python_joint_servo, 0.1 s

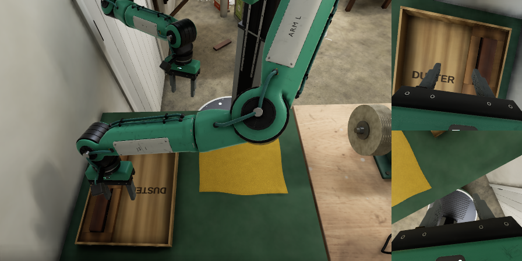R joints 42 18 -89 119 29 -93 66, 347 36 107, 21 12 -97, 50 -87 0, 65. L joints 60 23 -80 68 44 -79 97, 721 204 88, 25 26 -93, 74 -67 1, 65. Torso joints 855. Base. Camera 629 514 732, -28 -43 -86, -76 64 -7
right.servo_j([0.732, 0.318, -1.555, 2.084, 0.514, -1.625, 1.147])
right.gripper.move(0.065)
left.servo_j([1.053, 0.407, -1.400, 1.183, 0.768, -1.377, 1.693])
left.gripper.move(0.065)
torso.move(0.855)
base.move(0.000, 0.000, 0.000)

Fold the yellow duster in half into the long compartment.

right.servo_j([0.731, 0.293, -1.563, 2.073, 0.514, -1.631, 1.144])
left.servo_j([1.019, 0.567, -1.402, 1.393, 0.825, -1.393, 1.726])
torso.move(0.853)
